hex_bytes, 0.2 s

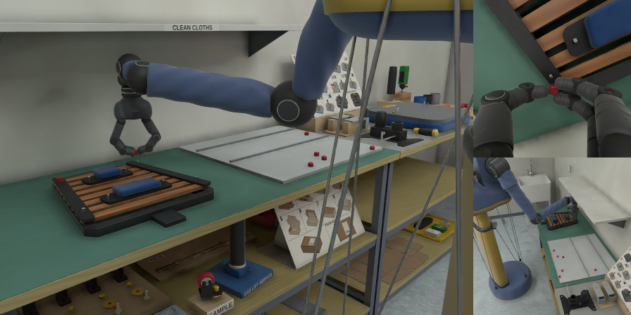R -310 372 1307, 0 100 0, -97 0 -23, 6, tips 0 -16 158, 15 14 160, -15 12 160. Base. Camera 1199, 0 28 96, 100 0 0

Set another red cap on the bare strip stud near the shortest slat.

7F2823840800800800FAD800800800800800800800800800800800800
